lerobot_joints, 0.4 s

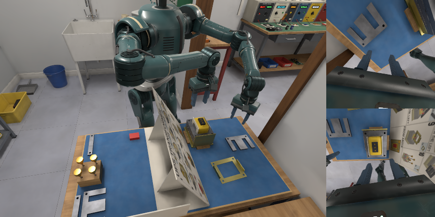R joints 98 43 -98 118 -86 85 100, 388 -142 221, 0 0 -100, -43 -90 0, 50. L joints 85 7 -103 61 -88 76 -35, 541 17 104, 0 0 -100, -100 0 0, 50. Torso joints 494. Base. Camera 641 -699 693, -48 58 -66, 75 66 4
{"right_j1.pos": 98.4, "right_j2.pos": 43.0, "right_j3.pos": -97.6, "right_j4.pos": 118.1, "right_j5.pos": -85.5, "right_j6.pos": 85.3, "right_j7.pos": 100.2, "right_grip.pos": 46, "left_j1.pos": 84.7, "left_j2.pos": 6.7, "left_j3.pos": -102.8, "left_j4.pos": 61.5, "left_j5.pos": -88.0, "left_j6.pos": 75.5, "left_j7.pos": -34.8, "left_grip.pos": 45, "t1.pos": 493.6, "forward.pos": 0.0, "left.pos": 0.0, "turn_left.pos": 0.0}

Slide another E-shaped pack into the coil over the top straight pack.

{"right_j1.pos": 107.8, "right_j2.pos": 45.5, "right_j3.pos": -91.9, "right_j4.pos": 107.3, "right_j5.pos": -74.5, "right_j6.pos": 96.6, "right_j7.pos": 76.6, "right_grip.pos": 46, "left_j1.pos": 84.9, "left_j2.pos": 6.8, "left_j3.pos": -102.8, "left_j4.pos": 61.7, "left_j5.pos": -87.9, "left_j6.pos": 75.7, "left_j7.pos": -34.7, "left_grip.pos": 45, "t1.pos": 491.5, "forward.pos": 0.0, "left.pos": 0.1, "turn_left.pos": 0.0}
